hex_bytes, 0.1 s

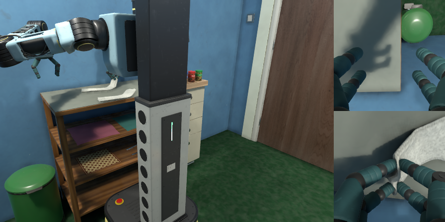R -346 291 1419, -1 100 0, -67 -1 -75, 0, tips 18 3 128, 19 18 129, -19 16 129, -19 0 128. L -607 207 1074, 2 100 1, -83 3 -56, 69, tips 19 43 131, 19 -42 131, -19 -42 131, -19 42 131. Base. Camera 1147, 0 35 94, 100 -1 0

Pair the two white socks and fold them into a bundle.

8118AA6E3800800800FFF800800800800800800800800800800800800800800800800800800607800800800800800800800800800800800800800800800
